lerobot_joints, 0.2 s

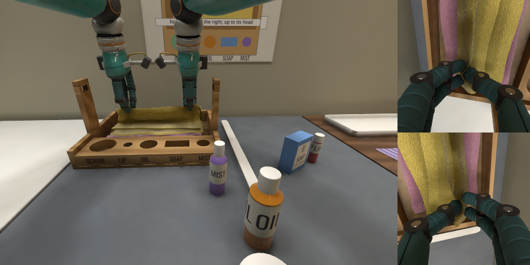R joints 103 22 -75 37 79 -75 44, 698 -64 848, 23 -2 -97, 97 -10 23, 0, tips 0 -10 147, 12 6 147, -12 7 148. L joints 102 24 -71 30 -99 76 -158, 708 112 846, 17 -2 -98, -98 9 -17, 0, tips 0 9 147, 12 -5 148, -12 -6 147. Torso joints 431. Base. Head -9 26. Camera 194 -14 998, 89 -14 -44, -15 -99 0
{"right_j1.pos": 103.3, "right_j2.pos": 22.3, "right_j3.pos": -75.3, "right_j4.pos": 37.4, "right_j5.pos": 79.1, "right_j6.pos": -74.6, "right_j7.pos": 44.3, "right_grip.pos": 0, "right_thumb_x.pos": 0.0, "right_thumb_y.pos": -10.4, "right_thumb_z.pos": 146.7, "right_index_x.pos": 11.5, "right_index_y.pos": 6.4, "right_index_z.pos": 147.4, "right_middle_x.pos": -11.5, "right_middle_y.pos": 7.1, "right_middle_z.pos": 148.4, "left_j1.pos": 101.8, "left_j2.pos": 24.0, "left_j3.pos": -70.7, "left_j4.pos": 29.8, "left_j5.pos": -98.6, "left_j6.pos": 76.0, "left_j7.pos": -158.0, "left_grip.pos": 0, "left_thumb_x.pos": 0.0, "left_thumb_y.pos": 9.3, "left_thumb_z.pos": 146.6, "left_index_x.pos": 11.5, "left_index_y.pos": -5.1, "left_index_z.pos": 148.0, "left_middle_x.pos": -11.5, "left_middle_y.pos": -5.9, "left_middle_z.pos": 147.2, "t1.pos": 431.5, "forward.pos": 0.0, "left.pos": 0.0, "turn_left.pos": 0.0, "pan.pos": -8.6, "tilt.pos": 25.8}

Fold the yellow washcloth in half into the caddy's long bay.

{"right_j1.pos": 103.3, "right_j2.pos": 21.7, "right_j3.pos": -75.2, "right_j4.pos": 36.2, "right_j5.pos": 79.3, "right_j6.pos": -74.6, "right_j7.pos": 43.7, "right_grip.pos": 0, "right_thumb_x.pos": 0.0, "right_thumb_y.pos": 6.7, "right_thumb_z.pos": 138.8, "right_index_x.pos": 11.5, "right_index_y.pos": -6.1, "right_index_z.pos": 141.6, "right_middle_x.pos": -11.5, "right_middle_y.pos": -7.4, "right_middle_z.pos": 142.0, "left_j1.pos": 101.8, "left_j2.pos": 23.9, "left_j3.pos": -70.8, "left_j4.pos": 29.5, "left_j5.pos": -98.5, "left_j6.pos": 76.1, "left_j7.pos": -158.1, "left_grip.pos": 0, "left_thumb_x.pos": 0.0, "left_thumb_y.pos": -7.4, "left_thumb_z.pos": 138.2, "left_index_x.pos": 11.5, "left_index_y.pos": 8.7, "left_index_z.pos": 140.9, "left_middle_x.pos": -11.5, "left_middle_y.pos": 5.8, "left_middle_z.pos": 141.5, "t1.pos": 431.5, "forward.pos": -0.1, "left.pos": 0.0, "turn_left.pos": 0.0, "pan.pos": -8.5, "tilt.pos": 25.8}
